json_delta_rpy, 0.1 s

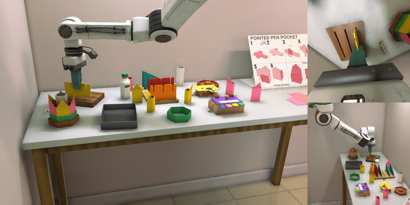R 908 10 79, 0 0 -100, -44 90 0, 2. Base. Camera -3 646 443, 58 -72 -38, -77 -63 1

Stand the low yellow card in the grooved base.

{"arm": {"position": {"x": -0.6, "y": -0.3, "z": -2.8}, "grip": 0.00}}
